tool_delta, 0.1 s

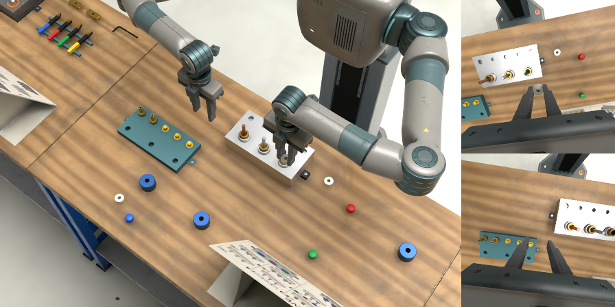R -144 1540 1039, 0 100 0, 78 0 -62, 48. L 89 1521 867, -1 100 -1, 76 0 -65, 25. Base. Camera 1701, -4 86 50, 100 4 0

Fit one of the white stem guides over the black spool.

R500500500 L537469507500501500490 B500500500
